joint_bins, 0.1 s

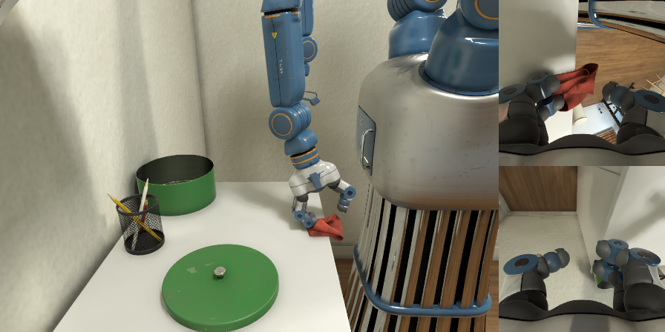R joints -13 51 -24 134 -28 -20 -66, 379 -150 135, 26 17 -95, -2 98 17, 30, tips 0 -27 108, 15 26 110, -16 26 110. L joints -14 74 -21 114 -23 19 37, 285 170 29, -36 18 -92, -93 -15 34, 49, tips 0 37 108, 15 -35 110, -16 -35 110. Torso joints 328. Camera 386 840 424, 9 -92 -39, -100 -8 -4

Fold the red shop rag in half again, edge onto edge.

128 128 128 128 128 128 128 66 128 128 128 128 128 128 128 128 128 128 128 126 132 127 123 128 113 128 128 128 128 128 128 128 128 128 128
